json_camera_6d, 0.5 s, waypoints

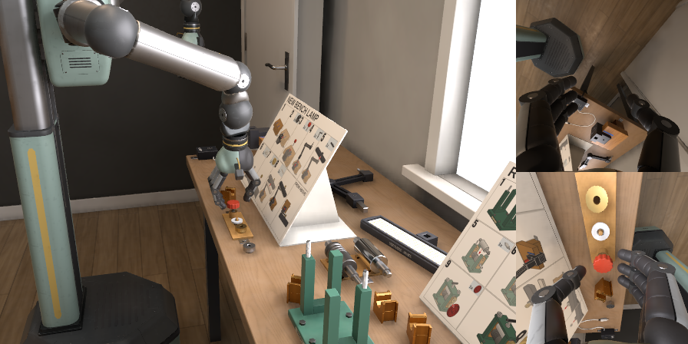R -61 64 1263, -4 86 50, -97 8 -23, 47, tips 0 -34 145, 23 31 146, 0 31 146, -23 32 147. L -239 -368 1858, 0 94 35, 71 -24 66, 75, tips 0 48 145, 23 -45 147, 0 -45 147, -23 -45 147. Base. Camera 557, 0 -94 -35
{"right": {"position": [-0.061, 0.064, 1.263], "rotation": [0.237, 0.500, -0.833, -0.971, 0.084, -0.226], "gripper": 0.047, "thumb": [0.000, -0.034, 0.145], "index": [0.023, 0.031, 0.146], "middle": [0.000, 0.031, 0.146], "ring": [-0.023, 0.032, 0.147]}, "left": {"position": [-0.239, -0.368, 1.858], "rotation": [-0.704, -0.249, 0.665, 0.710, -0.241, 0.662], "gripper": 0.075, "thumb": [0.000, 0.048, 0.145], "index": [0.023, -0.045, 0.147], "middle": [0.000, -0.045, 0.147], "ring": [-0.023, -0.045, 0.147]}, "base": [0.000, 0.000, 0.000]}

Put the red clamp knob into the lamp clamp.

{"right": {"position": [-0.061, 0.078, 1.268], "rotation": [0.237, 0.500, -0.833, -0.971, 0.087, -0.224], "gripper": 0.025, "thumb": [0.000, -0.023, 0.145], "index": [0.023, 0.023, 0.146], "middle": [0.000, 0.023, 0.146], "ring": [-0.023, 0.023, 0.147]}, "left": {"position": [-0.239, -0.368, 1.858], "rotation": [-0.704, -0.247, 0.665, 0.710, -0.240, 0.662], "gripper": 0.076, "thumb": [0.000, 0.048, 0.145], "index": [0.023, -0.046, 0.147], "middle": [0.000, -0.047, 0.147], "ring": [-0.023, -0.046, 0.147]}, "base": [0.000, 0.000, 0.000]}
